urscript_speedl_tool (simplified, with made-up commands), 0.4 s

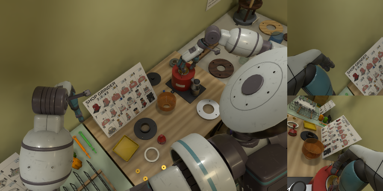R 188 1005 819, -4 100 0, -98 -4 -21, 32, tips 21 32 153, 34 83 155, 10 86 155. L -340 697 408, 0 100 0, 45 0 -89, 119, tips 21 14 152, 30 -130 154, 6 -130 154. Base. Camera 1208, -7 85 53, 100 9 0

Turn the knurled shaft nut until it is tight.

right: speedl(in_tool([-0.085, 0.071, 0.003, 0.00, 0.00, 0.00]), a=5)
right: rq_move(194)
right: set_thumb([-0.003, -0.002, 0.000])
right: set_index([0.000, 0.000, 0.000])
right: set_middle([-0.002, -0.004, -0.001])
left: speedl(in_tool([0.000, 0.000, 0.000, 0.00, 0.00, 0.00]), a=5)
left: rq_move(0)
left: set_thumb([0.000, 0.000, 0.000])
left: set_index([0.000, 0.000, 0.000])
left: set_middle([0.000, 0.000, 0.000])
set_base([0.000, 0.000, 0.000])
